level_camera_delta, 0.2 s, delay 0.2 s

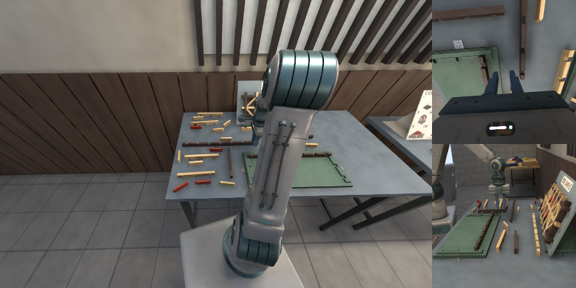R 197 544 529, 0 100 0, -3 0 100, 24. Base. Camera 622, 0 73 69, 100 0 0

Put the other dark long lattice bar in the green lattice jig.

R402500527500500500500 B500500500
